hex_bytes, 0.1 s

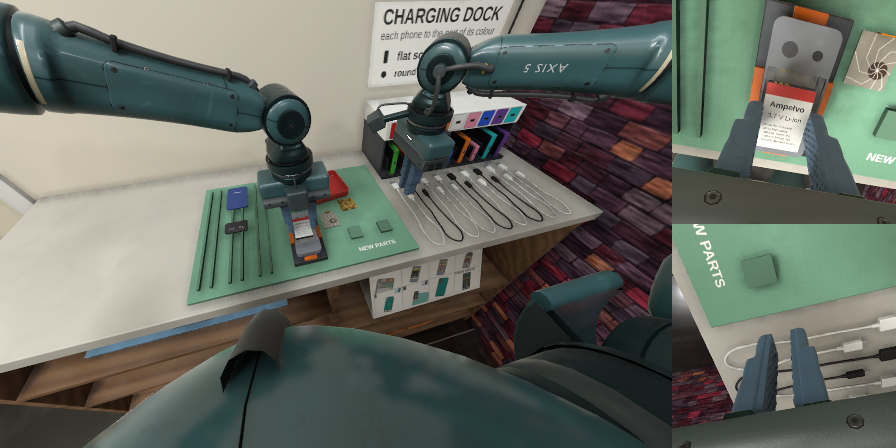R 147 286 370, 0 100 1, -27 -1 96, 12. L -68 327 301, 1 100 0, 96 -1 26, 33. Base. Head -15 47. Camera 394, 0 74 68, 100 0 0

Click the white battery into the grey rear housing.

800800800800800800E4081A815853800800800FFF800800800800800
